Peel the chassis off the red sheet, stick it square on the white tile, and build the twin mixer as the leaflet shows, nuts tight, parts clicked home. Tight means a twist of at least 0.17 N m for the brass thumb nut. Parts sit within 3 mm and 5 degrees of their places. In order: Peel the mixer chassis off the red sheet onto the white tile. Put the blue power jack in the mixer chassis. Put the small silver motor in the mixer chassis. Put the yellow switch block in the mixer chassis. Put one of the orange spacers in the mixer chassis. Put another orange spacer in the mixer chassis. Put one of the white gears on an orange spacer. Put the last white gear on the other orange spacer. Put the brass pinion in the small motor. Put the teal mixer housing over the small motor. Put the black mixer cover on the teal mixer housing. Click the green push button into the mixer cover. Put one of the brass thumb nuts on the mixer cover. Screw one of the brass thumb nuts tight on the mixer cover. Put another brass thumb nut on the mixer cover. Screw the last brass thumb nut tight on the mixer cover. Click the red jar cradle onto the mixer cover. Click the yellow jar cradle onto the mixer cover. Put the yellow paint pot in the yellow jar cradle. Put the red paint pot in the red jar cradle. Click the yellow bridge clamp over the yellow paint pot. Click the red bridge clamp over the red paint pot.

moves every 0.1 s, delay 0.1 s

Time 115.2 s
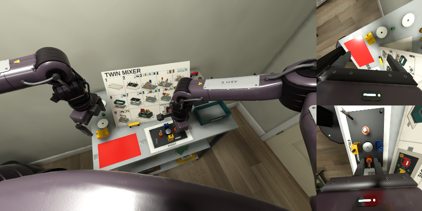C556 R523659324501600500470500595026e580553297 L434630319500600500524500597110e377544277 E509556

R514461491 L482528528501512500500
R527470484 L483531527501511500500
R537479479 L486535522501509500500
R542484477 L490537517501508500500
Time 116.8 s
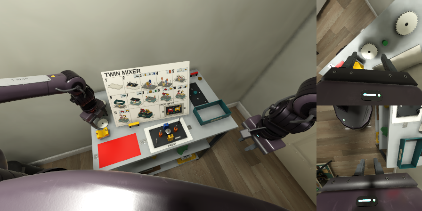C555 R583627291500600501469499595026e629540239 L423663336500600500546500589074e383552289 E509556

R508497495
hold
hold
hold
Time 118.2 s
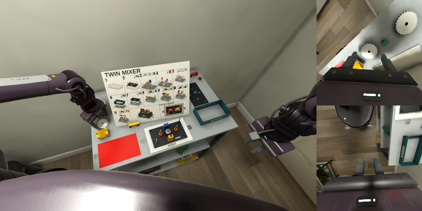C555 R586626289500600501469500595026e630542233 L424663336500600500546500589074e384552289 E509556

L499519498
L500516499
L500510499
hold
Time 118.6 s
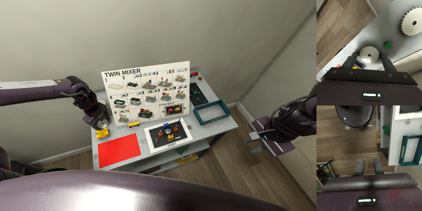C556 R586626289500600501469500595026e630542233 L424670336500600500546500589074e385554291 E509556

L500500498
L500499499500500500460
L500499499500500500460
L500499499500500500460
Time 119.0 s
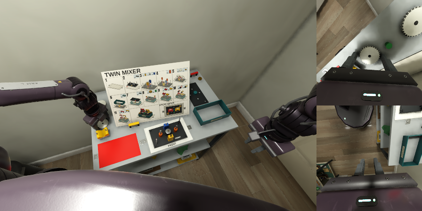C555 R586626289500600501469499595026e630542233 L423671336500600500546500589074e386555291 E509556

L500499499500500500460
L500499499500500500460
L500499499500500500490
L500500499501500500490
L500500499501500500490
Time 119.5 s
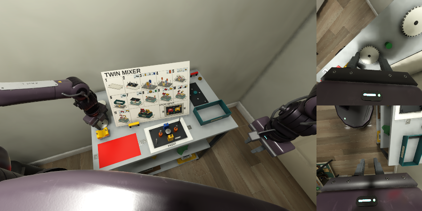C556 R586626289500600501469500595026e630542233 L424671336500600500546500589056e386555291 E509556

hold
hold
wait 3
L500487499
L500472499
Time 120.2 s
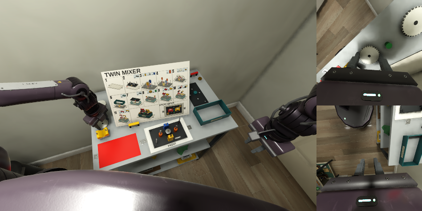C555 R586626289500600501469500595026e630542233 L423671336500600500546500589056e385555291 E509556

L500459499500499500500
L503452498
L511451496499497500500
L520454495499494500500e502487501
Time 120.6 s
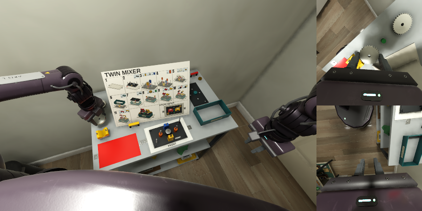C556 R586626289500600501469500595026e630542233 L424655336500600501545499589056e381550285 E509556

L531466493499491500500e507488511
L541478490500489501500
L548491488500487501500
R500500499 L550500488500486500500
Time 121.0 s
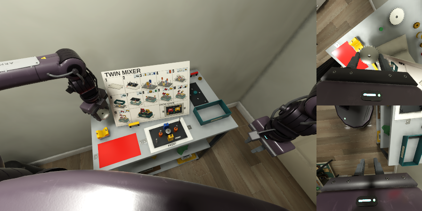C555 R586626289500600501469500595026e630542233 L437639333500600501533500594056e384546289 E509556

L551504488500486499500
L550505488500486499500e532501531
L550505487500486499500e535501530
L550504488500485500500e540503530
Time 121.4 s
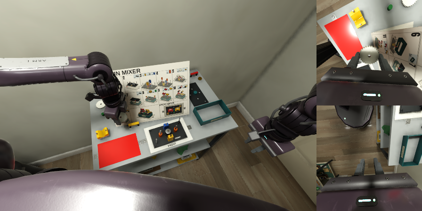C556 R586626289500600501469500595026e630542233 L459640328499600500513500599056e395546302 E509556

Re500495502 L551504488500485500500e544498528
L550504488500486499500e545498524
L549504488500486499500e544503520
Re500499502 L548504488500486500500
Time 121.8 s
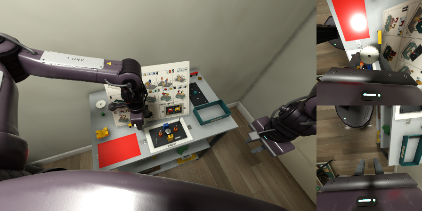C556 R586626289500600500469500595026e630541233 L481643322499600500491500600056e414546313 E509556

L543507489500487500500e544508513
L536510491500489499500e539500508
L521512495501493499500e527499504
L507514497
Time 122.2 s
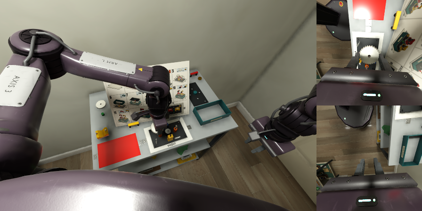C556 R586626289500600501469499595026e629541233 L502647318500600500471500596056e435548319 E509556

L500509498
L498502499500500500500
hold
hold
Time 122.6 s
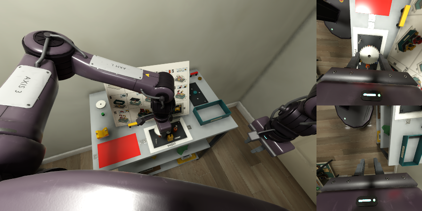C556 R586626289500600501469500595026e630541233 L503650317500600500469500595056e437550319 E509556

L499502500
L498504500
L498506499
L498507499
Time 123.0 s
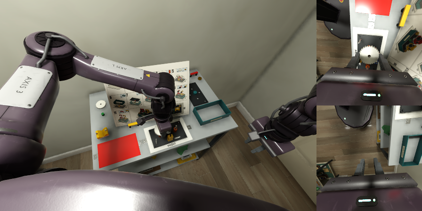C556 R586627289500600501469499595026e629541233 L503651317499600500469500595056e437550320 E509556

hold
hold
hold
hold
hold
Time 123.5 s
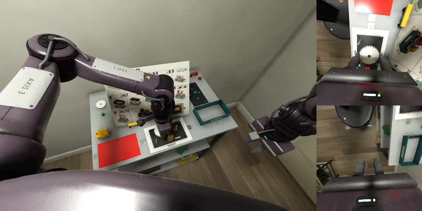C556 R586626289500600501469499595026e629541233 L503653317499600500469500595056e437551320 E509556

L498500500
hold
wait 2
L499506500
L499513500
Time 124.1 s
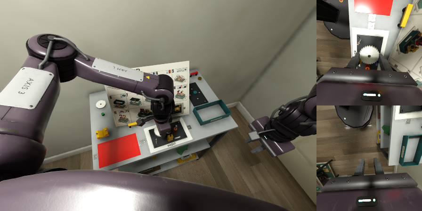C555 R586626289500600501469499595026e630541233 L503653317500600500469500595056e437552320 E509556

L499515500
L498513499
L498510499
L499507500
